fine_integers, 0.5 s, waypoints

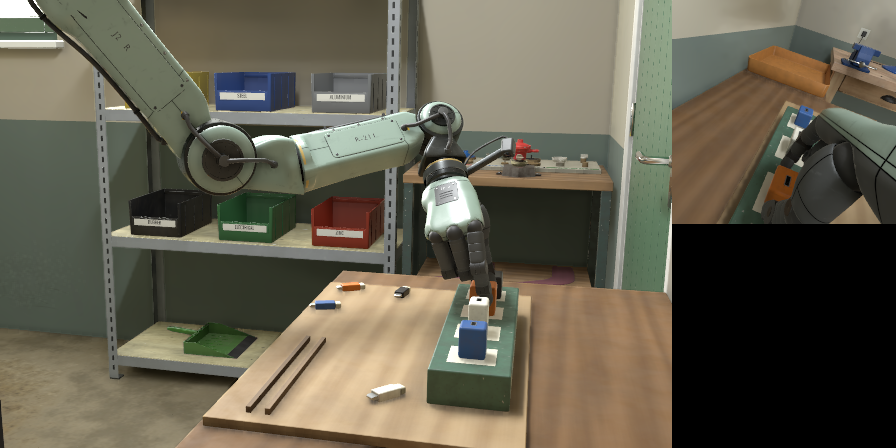R 675 138 891, 33 -6 -94, -10 -99 3, 28, tips 21 25 149, 20 89 150, 8 53 79, -13 51 69. Base. Camera 641 -974 1201, -16 97 -20, 99 16 1
67481,13841,89149,30514,-1511,5204,2755,2058,2452,14885,2018,8891,15014,803,5342,7856,-1329,5103,6939,0,0,0

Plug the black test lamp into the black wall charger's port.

67028,13920,91187,30512,-1516,5215,3062,1938,2199,14885,1920,9005,15013,803,5307,8784,-1327,4836,7879,-9,0,1
